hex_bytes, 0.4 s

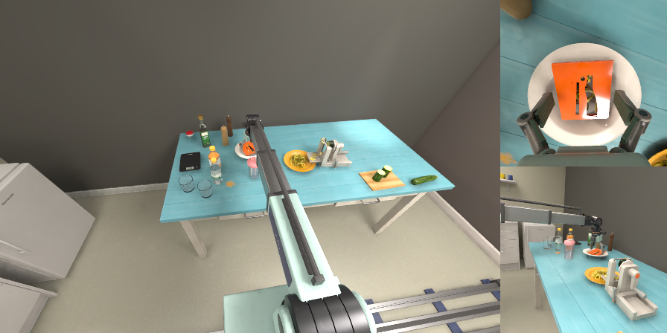R -10 764 944, -11 98 19, 88 0 48, 96. Base. Camera 810, 0 71 70, 100 0 0

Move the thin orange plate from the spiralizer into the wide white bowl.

8288094E17FB9DD7FE000800800800
